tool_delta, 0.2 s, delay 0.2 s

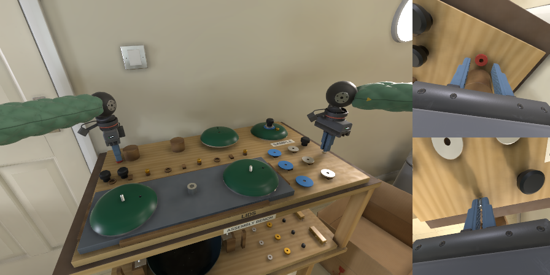R 448 402 632, 0 100 0, -28 0 96, 6. L -370 402 633, 0 100 0, -44 0 90, 41. Base. Camera 455, -2 47 88, 100 4 0

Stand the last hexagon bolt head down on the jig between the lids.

R547495447499500497494 L500500500 B500500500
